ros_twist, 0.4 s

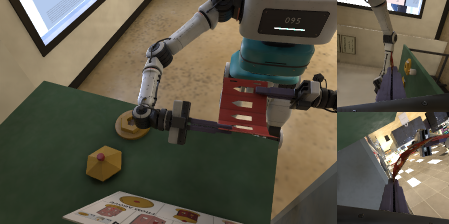R 550 -168 189, 0 100 0, -80 -1 61, 1. L 347 -73 158, 1 -100 0, -29 0 -96, 1. Base. Camera 950 -211 755, -59 -20 -78, -23 97 -6

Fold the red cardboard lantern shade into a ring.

right_twist: {linear: {x: 0.001, y: 0.000, z: 0.002}, angular: {x: 0.00, y: 0.00, z: 0.00}}
right_gripper: {position: 0.018}
left_twist: {linear: {x: 0.000, y: 0.000, z: 0.000}, angular: {x: 0.00, y: 0.00, z: 0.00}}
left_gripper: {position: 0.000}
cmd_vel: {linear: {x: 0.000, y: 0.000}, angular: {z: 0.000}}
